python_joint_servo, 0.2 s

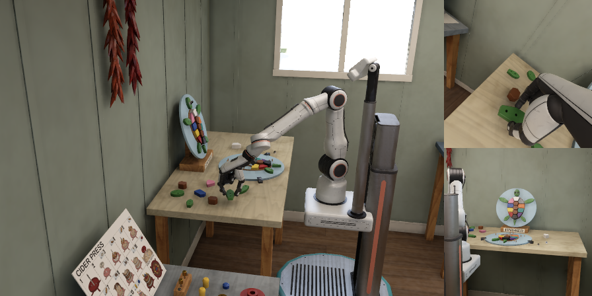R joints -30 -1 122 -46 35 49, 544 226 59, 0 0 -100, 100 0 0, 19, tips 21 38 176, 22 95 177, 9 62 94, -14 58 84, -30 58 76. Torso joints 377. Base. Camera 212 2207 1032, 17 -92 -35, -98 -19 1
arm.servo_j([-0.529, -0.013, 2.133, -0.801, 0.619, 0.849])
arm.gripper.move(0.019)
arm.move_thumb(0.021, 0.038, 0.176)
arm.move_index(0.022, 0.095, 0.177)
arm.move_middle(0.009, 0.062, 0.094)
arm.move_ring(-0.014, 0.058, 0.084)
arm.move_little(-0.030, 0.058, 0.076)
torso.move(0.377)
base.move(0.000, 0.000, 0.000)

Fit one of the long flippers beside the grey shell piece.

arm.servo_j([-0.458, -0.074, 2.145, -0.700, 0.623, 0.682])
arm.gripper.move(0.004)
arm.move_thumb(0.023, 0.054, 0.172)
arm.move_index(0.024, 0.080, 0.173)
arm.move_middle(0.009, 0.062, 0.091)
arm.move_ring(-0.015, 0.059, 0.081)
arm.move_little(-0.030, 0.059, 0.074)
